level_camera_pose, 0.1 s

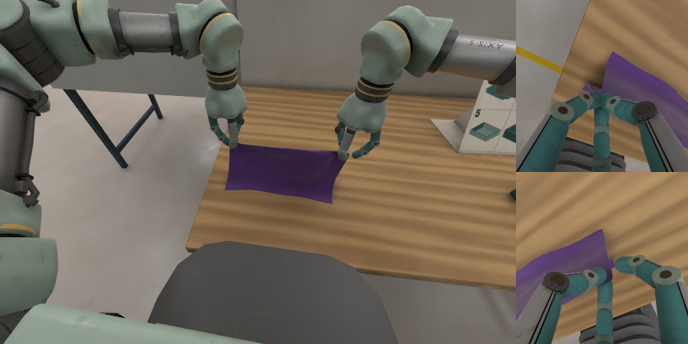R 215 349 369, 0 100 0, 36 0 -93, 12, tips 0 -3 143, 23 13 147, -9 10 142. L -71 346 410, 0 100 0, 63 0 78, 0, tips 0 5 147, 5 -4 148, -9 -6 147. Base. Head 9 49. Camera 1277, 0 75 66, 100 0 0
R554587342500600500536500407012t500500500i500500500m500500500 L482587353500600500563500578000t500500500i500500500m500500500 B500500500 E500500

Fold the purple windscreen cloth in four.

R554578345500600500536500407000t500511493i500501500m507491495 L483578356500600500563500578024t500479487i473516478m526516480 E501500
